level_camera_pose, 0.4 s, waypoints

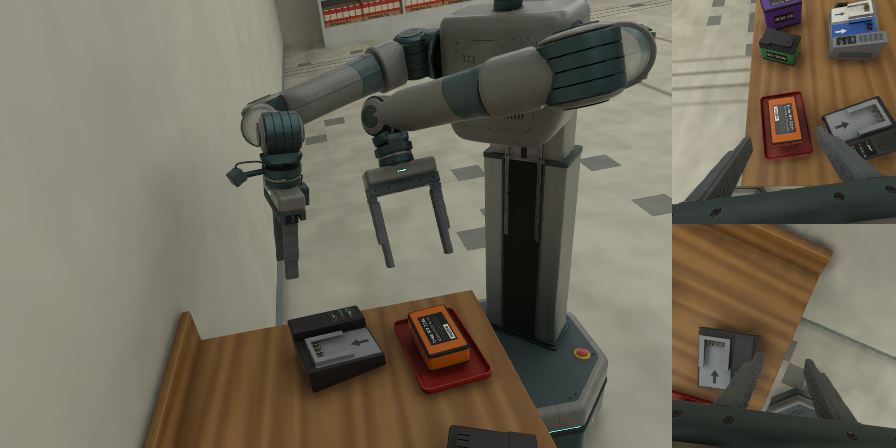R -182 527 789, -16 99 -7, -34 1 94, 62. L 68 515 741, 10 85 -52, -98 0 -19, 98. Camera 684, -8 50 86, 99 16 0
R455632447484599493466501594062 L517629435510585448402500481098

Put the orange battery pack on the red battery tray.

done
